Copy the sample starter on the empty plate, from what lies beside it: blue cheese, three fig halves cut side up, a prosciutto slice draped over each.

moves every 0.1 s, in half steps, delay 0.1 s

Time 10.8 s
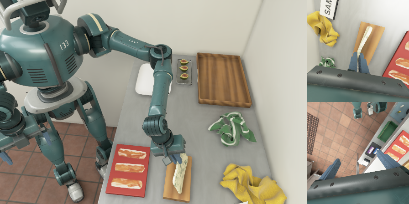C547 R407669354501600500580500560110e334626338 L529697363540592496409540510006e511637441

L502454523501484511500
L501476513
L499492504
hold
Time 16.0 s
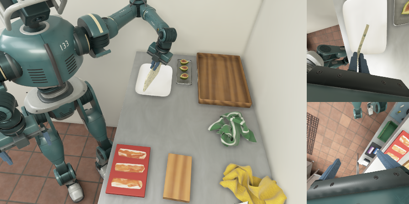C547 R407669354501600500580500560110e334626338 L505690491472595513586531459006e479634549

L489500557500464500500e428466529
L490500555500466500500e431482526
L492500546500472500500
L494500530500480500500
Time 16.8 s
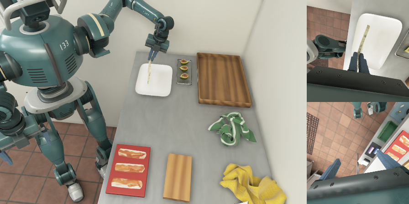C547 R407669354501600500580500560110e334625338 L501690506469595504595531490006e463629555

hold
hold
hold
hold
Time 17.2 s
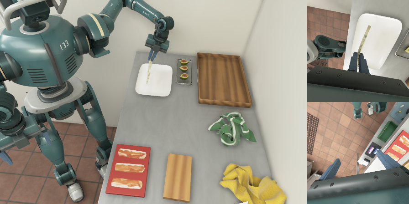C547 R407669354501600500580500560110e334625338 L501690506469595504594531489006e463629555

hold
hold
hold
hold
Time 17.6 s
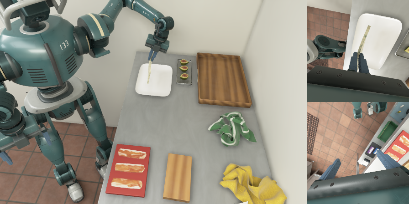C547 R407669354501600500580500560110e334625338 L501690506469595504594531489006e463629555

hold
hold
hold
hold
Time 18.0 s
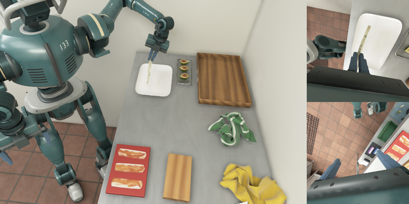C547 R407669354501600500580500560110e334625338 L501690506469595504594531489006e463629555

hold
hold
hold
hold
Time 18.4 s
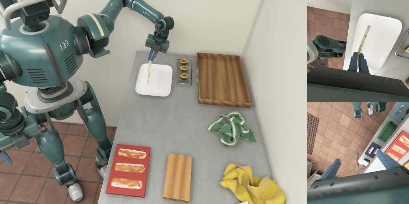C547 R407669354501600500580500560110e334625338 L501690506469595504594531489006e463629555

hold
hold
hold
hold
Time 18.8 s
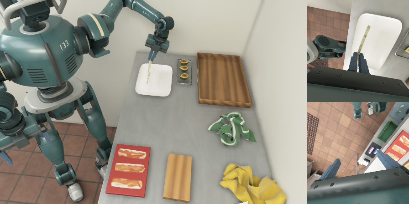C547 R407669354501600500580500560110e334625338 L501690506469595504594531489006e463629555

hold
hold
hold
hold
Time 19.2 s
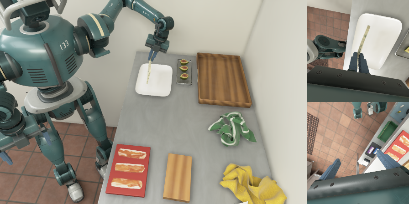C547 R407669354501600500580500560110e334625338 L501690506469595504594531489006e463629555

hold
hold
hold
hold
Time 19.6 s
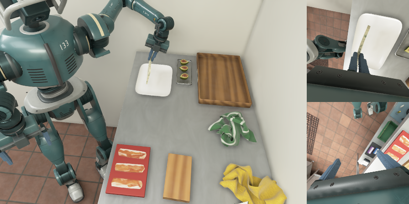C547 R407669354501600500580500560110e334625338 L501690506469595504594531489006e463629555

hold
hold
hold
hold
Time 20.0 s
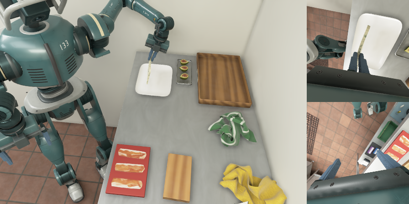C547 R407669354501600500580500560110e334625338 L501690506469595504594531489006e463629555

hold
hold
hold
hold
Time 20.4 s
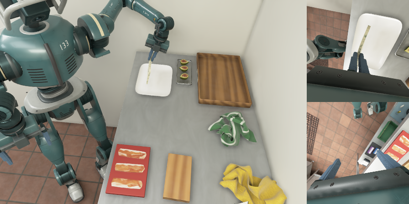C547 R407669354501600500580500560110e334625338 L501690506469595504594531489006e463629555

L497522505499500502500
L496544509499500504500
L503554511500502508500e517510496
L514552508501502513500
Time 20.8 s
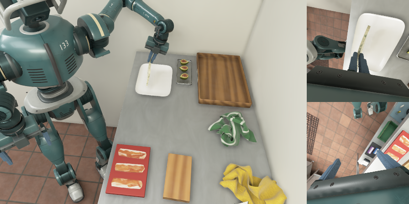C547 R407669354501600500580500560110e334626338 L501696508467594504594533489006e465629554

L531542500503500519500
L543532495504500526500
L543528495503500530500
L536528495504500532500
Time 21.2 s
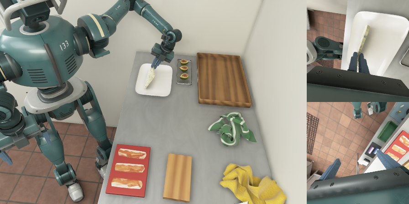C547 R407669354501600500580500560110e334626338 L508705508452587506587549489006e481632548

L532530496505500530500
L530534495505500530500
L526536496504500526500
L521536497503502521500
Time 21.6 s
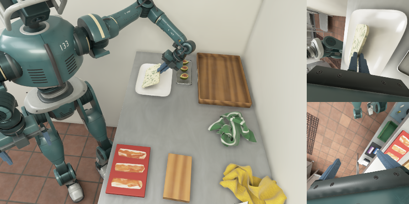C547 R407669354501600500580500560110e334626338 L515712507432573508573568491006e498636537

L517534498502502517500
L515528498501500513510
L509516498
hold
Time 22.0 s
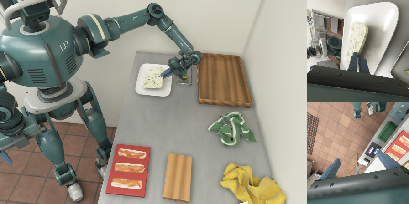C547 R407669354501600500580500560110e334626338 L518718507424565509564576492011e505639529

L500500500
L504500499
L519502497
L533504494
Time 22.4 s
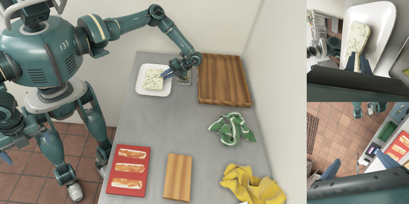C547 R407669354501600500580500560110e334626338 L519719506424565509564576492016e506640527

L526504496
hold
hold
hold
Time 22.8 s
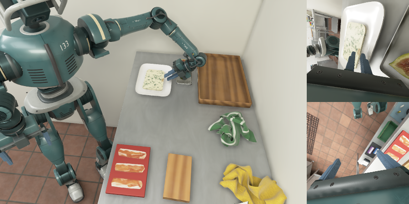C547 R407669354501600500580500560110e334626338 L523720506424565509564576492016e508641525

L502474501
L504448501499504498500
L511442505496512491500
L523452508492522483538
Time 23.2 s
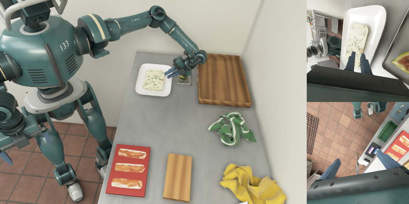C547 R407669354501600500580500560110e334626338 L524713506426566511565575490016e505639529

L529468508489526480500
L529484508489526480500
L529494508487526480500
L529498508484526481500e488502515
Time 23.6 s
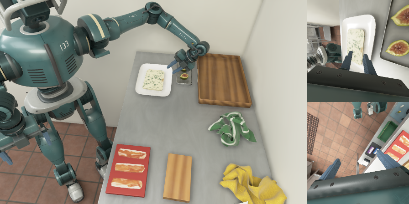C547 R407669354501600500580500560110e334626338 L530707507437576517571565473036e502638532

L529500508484526481500e488502515
L531502508484526481500e488500513
L531502508482526483500e488500513
L531502508479526484500
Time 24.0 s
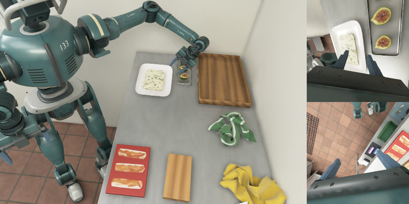C547 R407669354501600500580500560110e334626338 L537707509454587518571548449054e499638536

L531502508479526484500
L531502508479524486500
L531502508478524488500
L531502508478524488500
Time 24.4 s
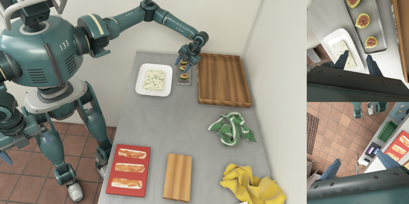C547 R407669354501600500580500560110e334626338 L543707511465593512565533432054e497638538

L533502509476524488500
L533502509476524490500
L531502508475524492500
L529502508477522494500
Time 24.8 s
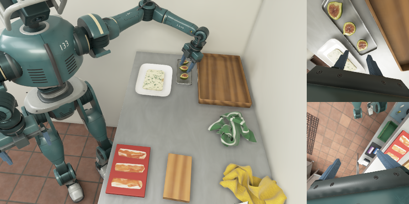C547 R407669354501600500580500560110e334626338 L550707513474597501553515417054e495638539

L523502506483518495500
L518502503486514496500
hold
L502500501
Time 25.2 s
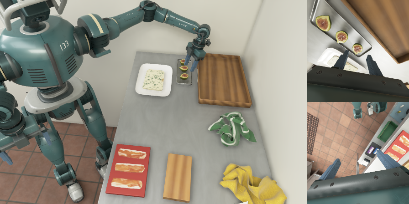C547 R407669354501600500580500560110e334626338 L555708514477597490540500409054e497639538

hold
hold
L496522501
L490542499499500502500
L488552497
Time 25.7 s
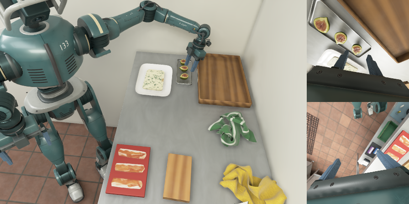C547 R407669354501600500580500560110e334626338 L555711514477597490540500409054e497639537

Re500500500 L489550495e503508497
L491544496
L493534496
L494520498
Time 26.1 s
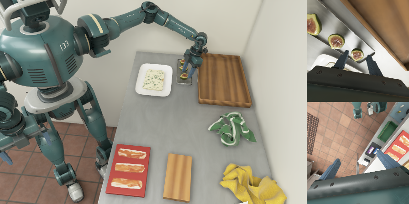C547 R407669354501600500580500560110e334626338 L553721513476597490540500408054e498640536

hold
hold
L500498500500500500497
L500500500500500500496
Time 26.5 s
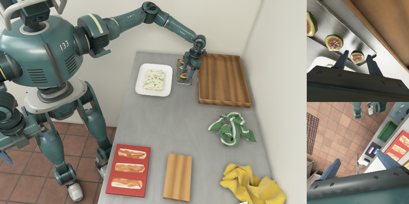C547 R407669354501600500580500560110e334626338 L552723513476597489540500408053e498640536

hold
L500500500500500500497
hold
L500500500500500500497
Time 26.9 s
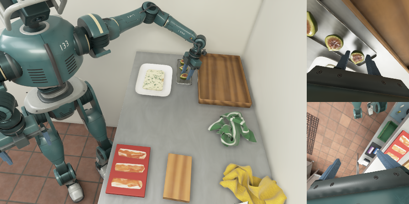C547 R407669354501600500580500560110e334626338 L552723513476597489540500408047e498640536

hold
L500500500500500500497
hold
L500500500500500500497
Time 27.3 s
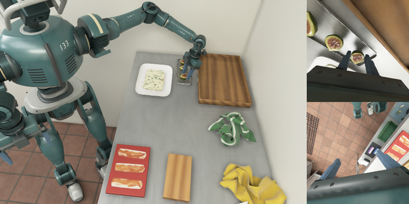C547 R407669354501600500580500560110e334626338 L552723513476597489540500408041e498640536

hold
L500500500500500500497
hold
hold
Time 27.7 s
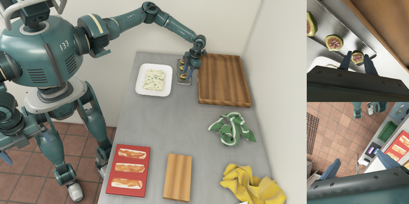C547 R407669354501600500580500560110e334626338 L552723513476597489540500408037e498640536

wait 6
L500472500
L496444499500502500500
L475428492500510500500
L450428479500518500500e458496535
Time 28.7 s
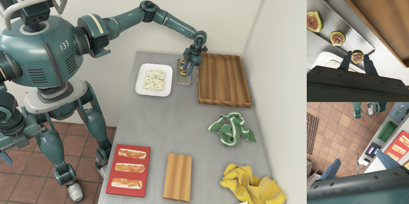C547 R407669354501600500580500560110e334626338 L550713512476597490537500407037e494639540

L426454468500526500500e454500536
L411484460500532500500e455498532
L404500457500536500500e458496526
L402504456499536502500e466496520
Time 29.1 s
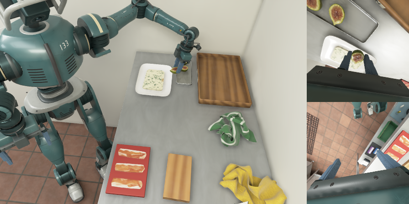C547 R407669354501600500580500560110e334625338 L532707504475597496515500401037e484638547

L403504458499534502500e471494515
L409504462499532502500e476494512
L427504469499526502500
L448502476499518502500
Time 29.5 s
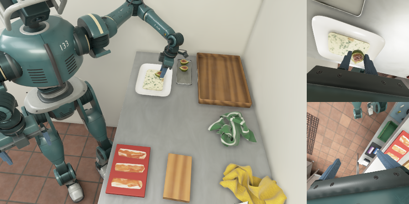C547 R407669354501600500580500560110e334626338 L515707497475597502494500400037e479637550

L474502487500510500500
L491502496
L498500499499500502500
hold
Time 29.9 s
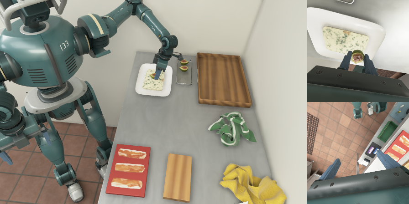C547 R407669354501600500580500560110e334626338 L510708494475597504488500401037e478636550

hold
hold
L493522502500502500500
L485542502
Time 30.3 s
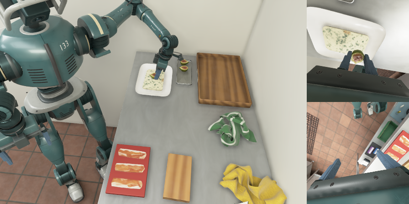C547 R407669354501600500580500560110e334626338 L510708495474597503488500401037e478636550

L485544502500502500500e499504502
L487538501
L492534500
L492530500500500500512
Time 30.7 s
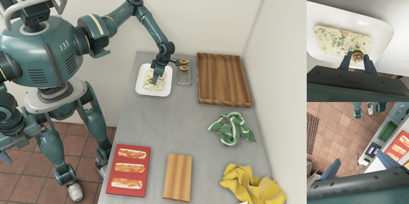C547 R407669354501600500580500560110e334626338 L506717495474597504486500401037e479637550

L496518501
hold
hold
hold
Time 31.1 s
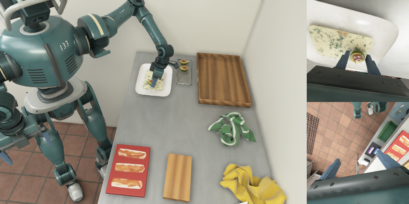C547 R407669354501600500580500560110e334626338 L506721495474597504486500401049e480637549

hold
L500472500
L505446505499500498506
L526436521499500496500e469502515
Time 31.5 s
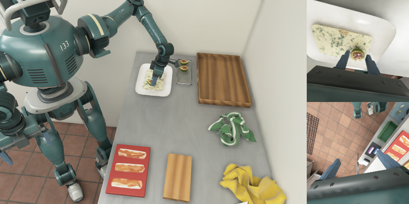C547 R407669354501600500580500560110e334626338 L506716495474597504486500401049e479636550

L548440537500498494500
L569464551499496489500
L582490558499494487500e493502504
L587502564499494487500e502510501
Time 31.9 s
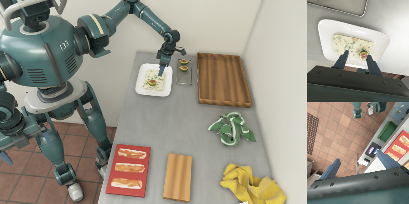C547 R407669354501600500580500560110e334626338 L518706504481598502488500401055e474636552

L589504564499494487500e509508496
L589504564500494485500e512504495
L587502562500494485500e518506492
L585502561500496485500e523506490
